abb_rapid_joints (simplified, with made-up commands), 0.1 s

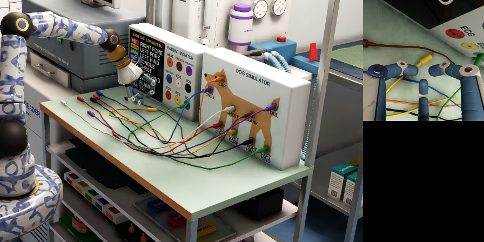R joints 115 -28 115 99 10 45 95, 584 59 44, 42 -26 -87, -9 -97 24, 22, tips 0 -19 132, 16 9 132, -17 10 133. Torso joints 369. Base. Camera -543 -1580 842, 57 72 -40, 80 -60 5
MoveAbsJ [114.5,-28.3,114.6,98.7,9.7,44.8,95.1], v10, fine, tool0;
g_MoveTo 21.9;
Set_thumb [0.0,-18.9,132.4];
Set_index [16.0,9.4,132.4];
Set_middle [-16.8,9.7,133.0];
Set_torso [368.6];
Set_base [0.0,0.0,0.0];

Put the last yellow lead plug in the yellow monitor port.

MoveAbsJ [116.6,-29.1,116.0,98.2,10.8,44.0,93.8], v100, fine, tool0;
Set_thumb [0.0,-18.5,132.3];
Set_index [16.1,9.5,132.3];
Set_middle [-17.5,10.0,132.4];
Set_base [0.1,0.0,0.0];
